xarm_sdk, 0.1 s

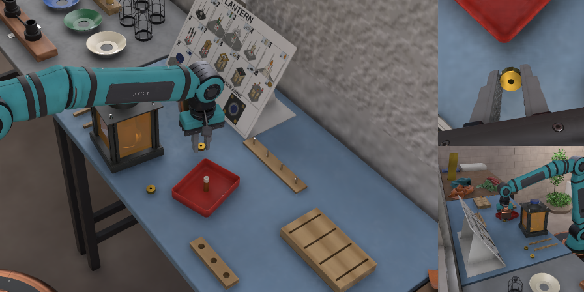R 661 -325 862, 0 0 -100, -79 61 0, 22. Base. Camera -427 -956 2105, 63 33 -70, 50 -86 4
arm.set_servo_cartesian([661.1, -325.4, 861.6, 179.9, 0.1, -127.9])
arm.set_gripper_position(171)
base.move(0.0, 0.0, 0.0)

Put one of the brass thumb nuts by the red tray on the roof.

arm.set_servo_cartesian([661.1, -317.5, 927.0, 179.8, 0.1, -124.9])
arm.set_gripper_position(0)
base.move(0.0, -0.1, 0.0)
